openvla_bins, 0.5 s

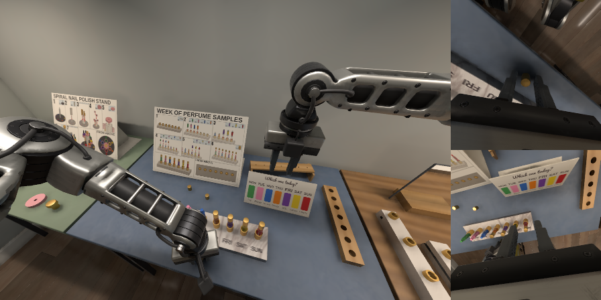R 145 47 393, 0 76 65, 97 15 -18, 32. L -74 321 446, 0 76 65, -98 13 -15, 32. Base. Camera 549, 0 -76 -64

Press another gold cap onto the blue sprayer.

128 128 128 128 128 128 75 128 123 124 128 127 127 0 128 128 128
